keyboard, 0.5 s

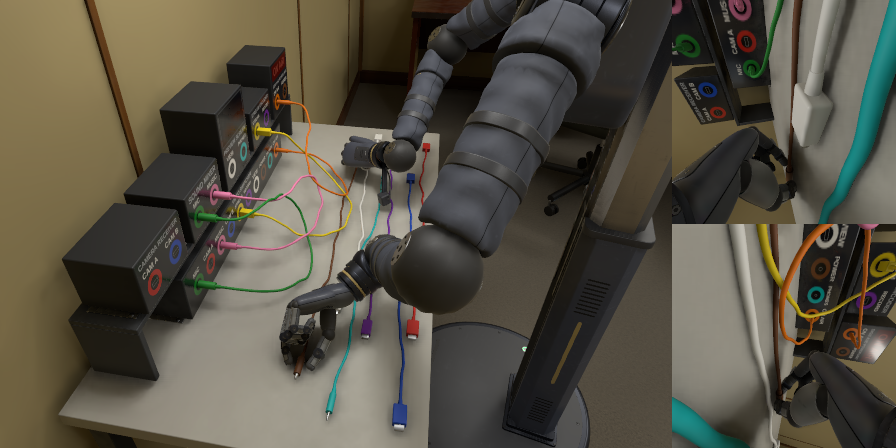R 57 662 1119, 11 57 81, -98 -8 18, 0, tips 13 36 125, 16 58 126, 6 44 68, -9 41 60, -21 40 54. L -60 661 489, -22 57 -80, 97 8 -21, 11, tips 14 -28 124, 15 -66 125, 6 -44 74, -10 -40 66, -21 -39 59. Base. Camera 673, 0 61 79, 100 0 0

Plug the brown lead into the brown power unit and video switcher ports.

R> r13 s3 thumb -1 -2 0 middle 0 1 -1 ring -1 1 -1 little -1 1 -1 L> thumb 1 1 -1
